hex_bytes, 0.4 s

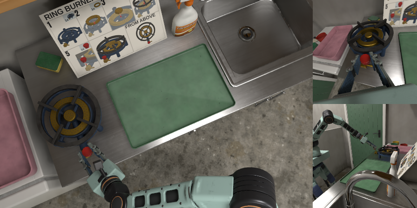R -243 962 42, -57 61 55, 70 0 72, 34. Base. Camera 1983, 0 98 22, 100 0 0

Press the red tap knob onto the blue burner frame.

7F073488D82E8037DFD8E800800800
